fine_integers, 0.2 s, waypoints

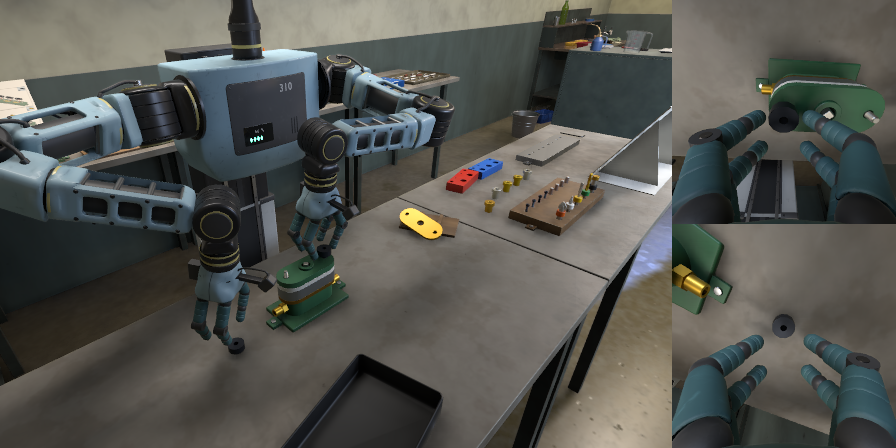R 315 -280 61, -10 -7 -99, 56 -83 0, 39, tips 18 -28 131, 19 27 131, -19 26 131, -19 -27 131. L 306 -51 118, -11 -1 -99, 3 -100 0, 36, tips 19 26 131, 19 -26 131, -19 -25 131, -19 25 131. Base. Camera 834 -503 554, -63 60 -49, 70 72 -2
31503,-27994,6138,29643,9151,-1717,3894,1829,-2765,13095,1857,2749,13140,-1857,2648,13104,-1857,-2688,13083,30623,-5081,11796,31331,444,-1680,3556,1855,2607,13139,1857,-2569,13081,-1857,-2548,13137,-1857,2549,13115,0,0,0

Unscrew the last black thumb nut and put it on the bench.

31503,-27989,6143,29644,9152,-1718,3889,1829,-2743,13091,1857,2738,13146,-1857,2683,13111,-1857,-2698,13077,30941,-4094,11851,30297,-9227,-1655,3515,1855,2600,13143,1857,-2617,13075,-1857,-2485,13065,-1857,2485,13044,-24,22,0
